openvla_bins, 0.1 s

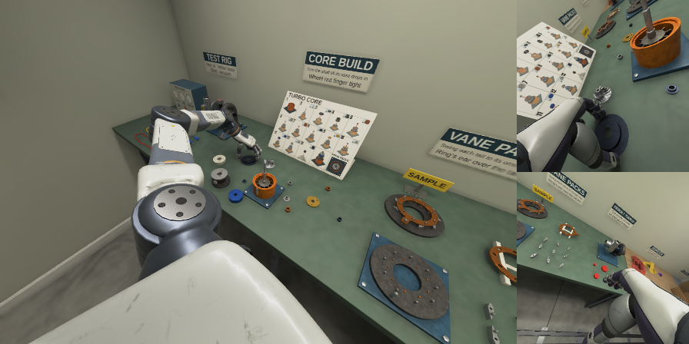R 530 430 -92, 0 73 69, 84 -37 40, 96, tips 15 -12 123, 21 106 124, 4 106 125, -13 107 122, -28 104 102. L -50 -76 873, 2 73 68, -99 -6 10, 71, tips 15 -3 125, 24 -89 126, 6 -90 126, -10 -40 66, -21 -39 59. Base. Head 57 43. Camera 1425, 0 -73 -69

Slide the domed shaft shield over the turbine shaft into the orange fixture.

128 128 128 128 128 128 255 128 128 128 128 128 128 128 128 128 128 128 128 128 128 128 128 129 130 128 128 128 188 128 128 128 128 128 128 128 128 128 128 128 128 128 128 128 128 128 128 128 128
